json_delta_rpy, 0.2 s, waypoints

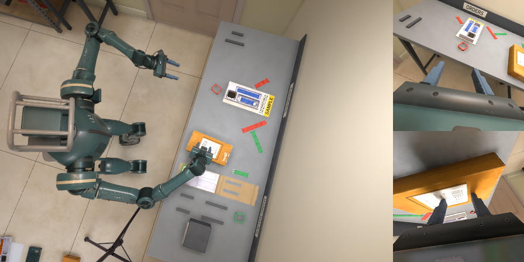R 636 -80 59, 22 54 -81, -90 43 5, 57. L 516 323 152, 81 -12 -57, -13 -99 1, 66. Base. Camera 585 -208 1243, 1 18 -98, 100 -7 0

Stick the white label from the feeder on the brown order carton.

{"right": {"position": {"x": -2.8, "y": 1.3, "z": -5.9}, "rotation": {"roll": -0.3, "pitch": 0.6, "yaw": 0.0}, "grip": 0.57}, "left": {"position": {"x": 0.7, "y": -0.2, "z": -0.2}, "rotation": {"roll": 0.0, "pitch": 0.1, "yaw": 0.0}}}
